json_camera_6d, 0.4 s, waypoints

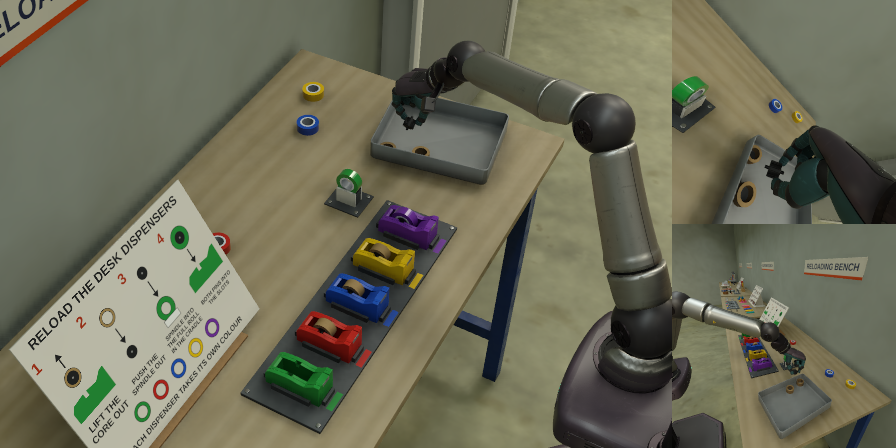R 158 -223 2073, 7 57 82, -85 -40 35, 10, tips 15 30 124, 16 64 126, 6 45 65, -10 42 57, -22 41 52. Base. Camera 1440, 0 -70 -72
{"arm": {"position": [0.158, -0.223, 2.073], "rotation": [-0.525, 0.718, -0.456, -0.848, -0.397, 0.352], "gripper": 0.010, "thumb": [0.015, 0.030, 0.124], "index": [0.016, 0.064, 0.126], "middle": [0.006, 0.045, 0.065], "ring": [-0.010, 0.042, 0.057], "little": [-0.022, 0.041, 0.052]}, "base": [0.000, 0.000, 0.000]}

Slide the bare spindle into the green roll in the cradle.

{"arm": {"position": [0.077, -0.166, 2.045], "rotation": [-0.540, 0.588, -0.602, -0.841, -0.403, 0.361], "gripper": 0.000, "thumb": [0.016, 0.037, 0.123], "index": [0.017, 0.056, 0.124], "middle": [0.006, 0.045, 0.065], "ring": [-0.011, 0.042, 0.057], "little": [-0.021, 0.041, 0.052]}, "base": [0.000, 0.000, 0.000]}
